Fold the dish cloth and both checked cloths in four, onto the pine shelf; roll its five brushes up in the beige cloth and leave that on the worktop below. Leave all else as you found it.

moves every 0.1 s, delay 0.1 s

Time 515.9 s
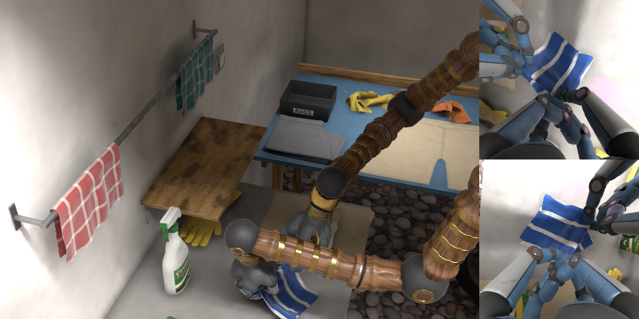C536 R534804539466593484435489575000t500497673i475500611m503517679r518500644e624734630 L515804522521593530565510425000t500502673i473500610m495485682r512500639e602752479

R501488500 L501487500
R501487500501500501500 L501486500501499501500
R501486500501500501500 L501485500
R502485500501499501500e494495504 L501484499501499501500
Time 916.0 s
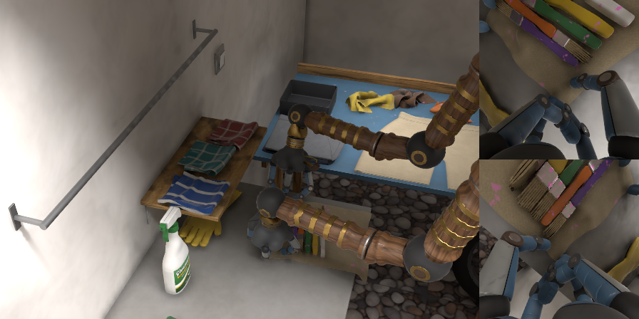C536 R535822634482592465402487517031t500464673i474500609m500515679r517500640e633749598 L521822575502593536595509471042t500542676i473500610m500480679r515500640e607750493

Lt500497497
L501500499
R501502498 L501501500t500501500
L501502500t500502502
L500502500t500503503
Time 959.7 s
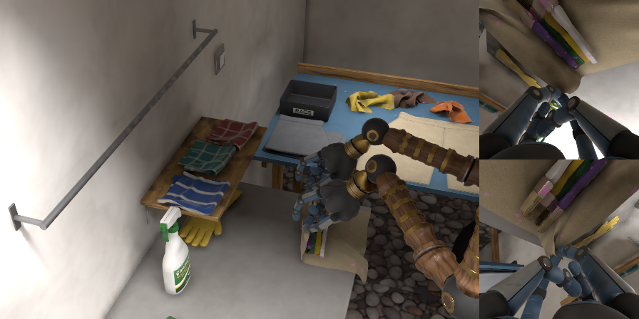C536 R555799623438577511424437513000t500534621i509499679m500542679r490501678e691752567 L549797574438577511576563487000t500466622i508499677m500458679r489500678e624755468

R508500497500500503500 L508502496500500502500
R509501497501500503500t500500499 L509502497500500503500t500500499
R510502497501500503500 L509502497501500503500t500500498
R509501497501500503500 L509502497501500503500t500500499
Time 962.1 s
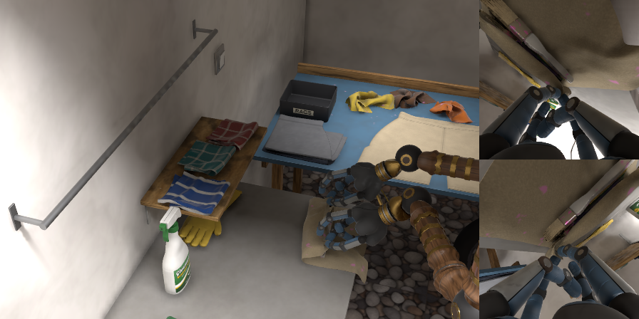C536 R572810619425565513436424511000t500534621i509499679m500542679r490502678e714742560 L565810570424564513563577489000t500466621i508499677m500458679r489500678e626755458

hold
hold
hold
hold
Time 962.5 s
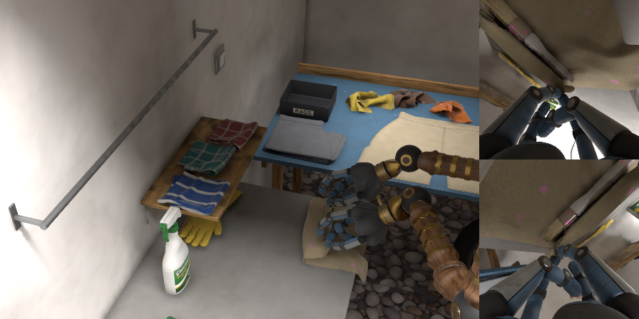C536 R572810619425565513436424511000t500534622i509499679m500542679r490502678e714742560 L565810570424564513563577489000t500466622i508499677m500458679r489500678e626755458

Rt500500499 Lt500500499
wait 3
R502499498501500501500t500500501 L502500498t500500501
R504500498 L503501498
R506501497 L505502497
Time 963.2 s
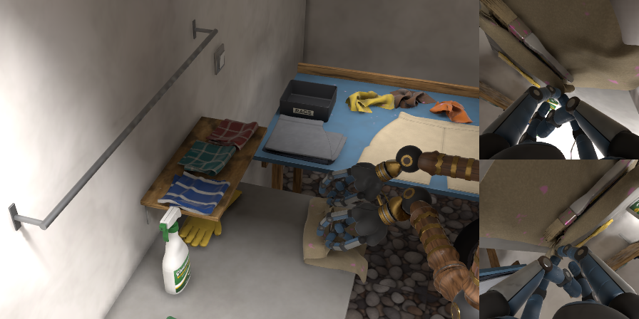C536 R572810618424564513437423511000t500534621i509499679m500542679r490502678e714742560 L565810570424564513563577489000t500465621i508499677m500458679r489500678e626755458

R506501497 L505503497500500501500
R507501497500500501500 L505503497
R507502497t500500499 L506503497t500500499
R507503497 L506504497
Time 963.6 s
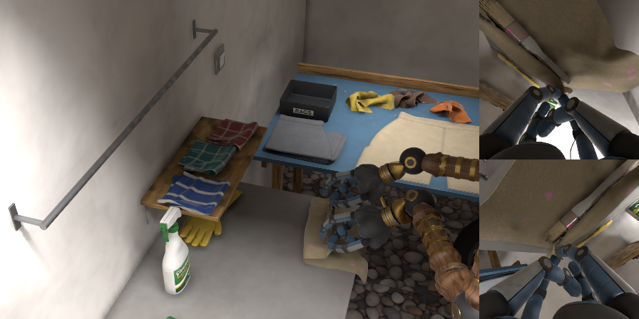C536 R575811618424564513437423511000t500534622i509499679m500542679r490502678e716741560 L567812569424563513562577489000t500466622i508499677m500458679r489500678e626755457

R506503497 L505505497500500501500
R506503497500500501500 L505506497
R506504497t500500501 L504506497t500500501
R506504497 L504506498
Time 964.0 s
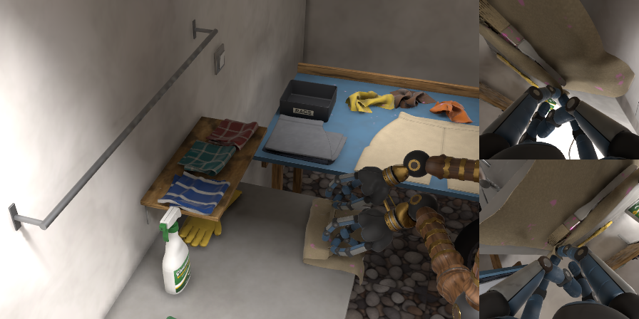C536 R577813617423563513438422511000t500534621i509499679m500542679r490502678e719740560 L569814568423563513562578489000t500466621i508499677m500458679r489500678e626755457

R505504498 L503506498
R504505498 L502505498
R503505498 L502505498
R503504498t500500499 L502504498t500500499
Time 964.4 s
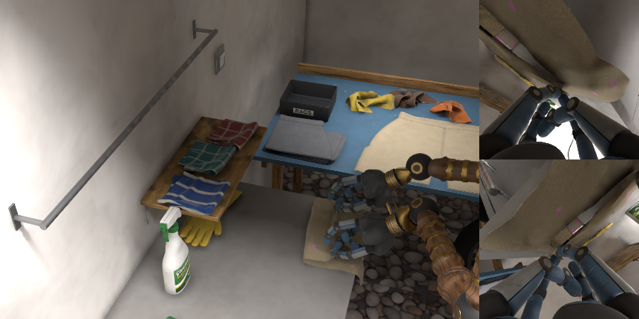C536 R579815616423563513438422511000t500534622i509499679m500542679r490502678e720739560 L570817568423563513562578489000t500466622i508499677m500458679r489500678e626755456

R502502498 L501504498e496500499
R501501498t500500499
hold
R501501499t500500501 Lt500500501
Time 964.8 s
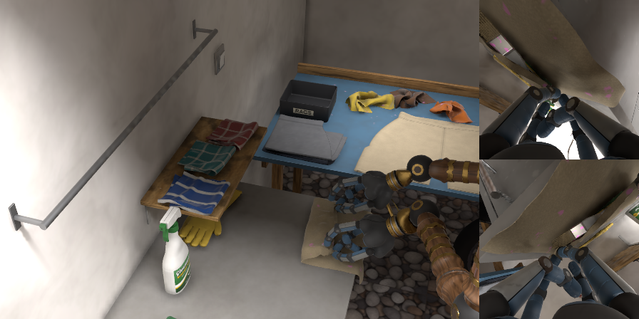C536 R580816616423563513438422511000t500534621i509501679m500542679r490502678e721739561 L571819567423563513562578489000t500465621i508499677m500458679r489500678e625755456

hold
hold
hold
hold
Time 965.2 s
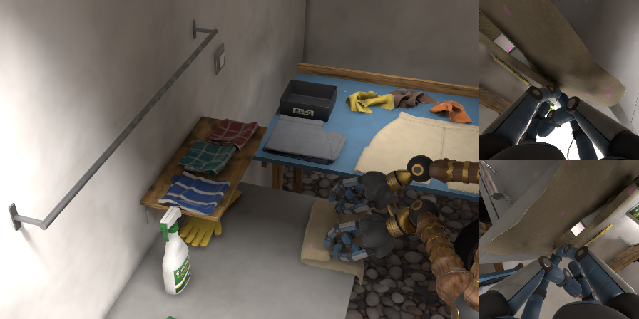C536 R580816616423563513438422511000t500534622i509500679m500542679r490502678e721739561 L571819567423563513562578489000t500466622i508499677m500458679r490500678e625755456

Rt500500499 Lt500500499
hold
Rt500500499
hold
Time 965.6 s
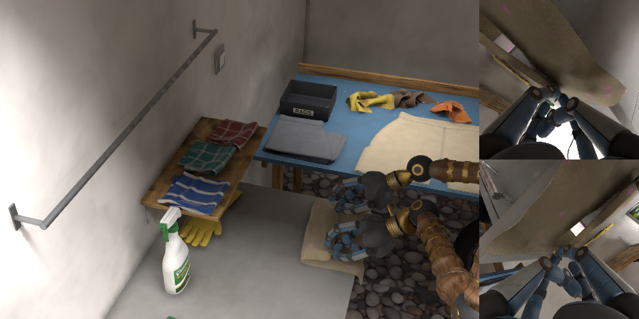C536 R580816616423563513438422511000t500534621i509500679m500542679r490502678e721739561 L571819567423563513562578489000t500465621i508500677m500458679r490500678e625755456

Rt500500501 Lt500500501
hold
hold
hold
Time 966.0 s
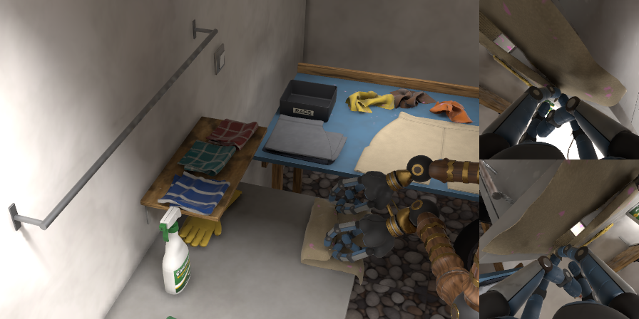C536 R580816616423563513438422511000t500534621i509500679m500542679r490502678e721739561 L571819567423563513562578489000t500465622i508500677m500458679r490500678e625755456

hold
Rt500500499 Lt500500499
hold
R501500499t500500499 L498499500
R501501499 L495499500
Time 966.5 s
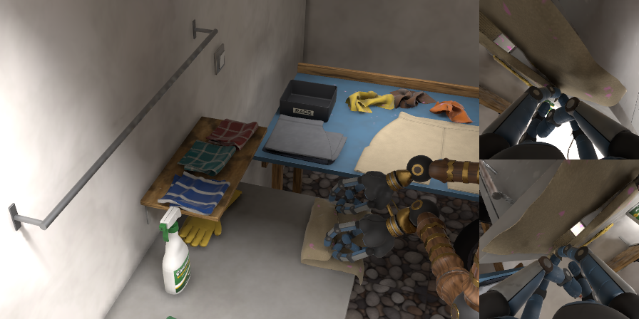C536 R580816616423563513438422511000t500534621i509500679m500542679r490502678e721739561 L571819567423563513562578489000t500465621i508500677m500458679r490500678e625755456

R500502500t500500501 L495499500t500500501
R500502500 L495499499
L495499499
R501501499 L496500499
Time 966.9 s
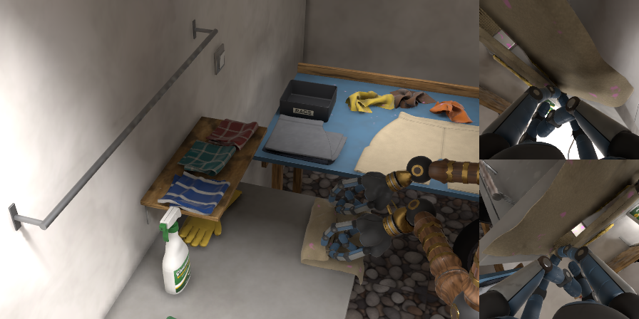C536 R580817616423563513438422511000t500534621i509500679m500542679r490502678e721739561 L568818568423563513562578489000t500465622i508500677m500458679r490500678e625755457

hold
Rt500500499 Lt500500499
L500499499
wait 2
Rt500500501 Lt500500501
Ri502500499m500503500r494498501
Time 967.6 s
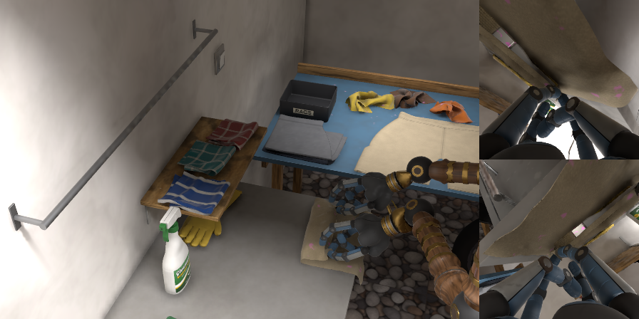C536 R580818616423563513438422511000t500534621i509500679m500542679r490502678e721739561 L567818568423563513562578489000t500465621i508500677m500458679r490500678e625755457

Ri506500501
Rm500502500r494498501
Ri506500501r494500501
Rt500500499i506500501r494500500 Lt500500499
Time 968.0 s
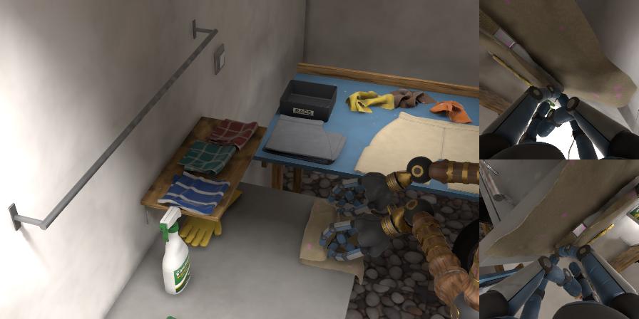C536 R580818616423563513438422511000t500534622i513500679m500545679r485500679e721739561 L567818568423563513562578489000t500465622i508500677m500458679r490500678e625755457

Ri506500501r494500500
Ri506500500r494500500
Ri506500500r494500500
Rt500500501i506500500r494500500 Lt500500501
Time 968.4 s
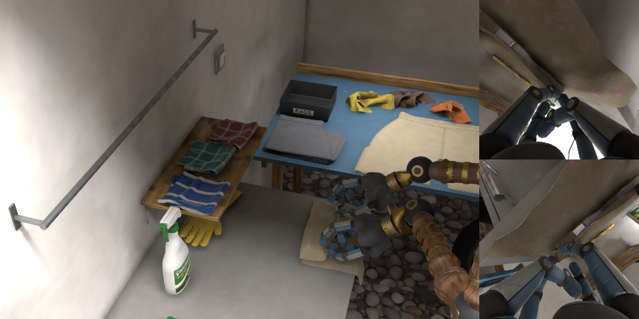C536 R580818616423563513438422511000t500534621i519500680m500545679r479500679e721739561 L567818568423563513562578489000t500465621i508500677m500458679r490500678e625755457

Ri506500500r493500500
Ri506500500
Ri506500500
Ri504500500
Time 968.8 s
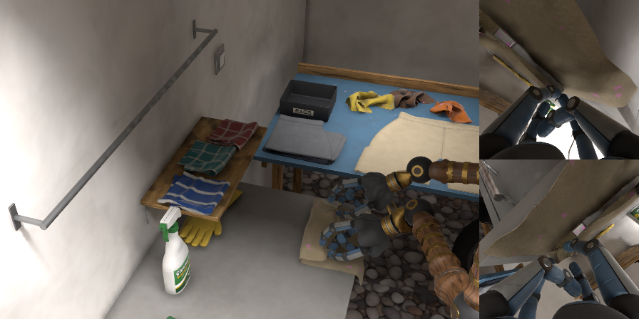C536 R580818616423563513438422511000t500534622i525500679m500545679r472500679e721739561 L567818568423563513562578489000t500465622i508500677m500458679r490500678e625755457

Lt500500499
Lt500501498i504500501m500497499r498500500
Li506500501m500497500r494500501
Lt500501500
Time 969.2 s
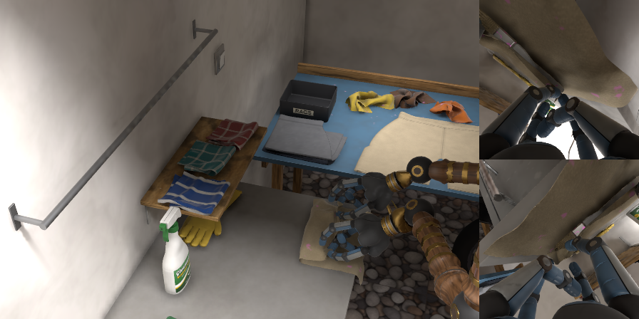C536 R580818616423563513438422511000t500534622i529500679m500545679r470500679e721739561 L567818568423563513562578489000t500466621i509500677m500457679r490500678e625755457

Lt500500501i506500501r494500501
Li506500500r494500500
Li506500500r494500500
Li506500500r494500500
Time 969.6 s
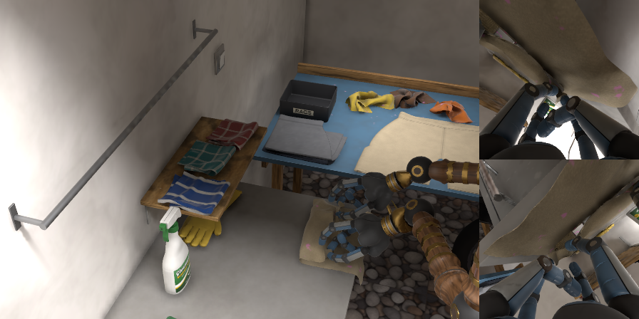C536 R580818616423563513438422511000t500534622i529500679m500545679r470500679e721739561 L567818568423563513562578489000t500466621i516500678m500455679r482500678e625755457

Li506500500r494500500
Rt500500501 Lt500500499i506500500r494500500
Li507500500r493500501
Rt500500499 Li507500501r494500501
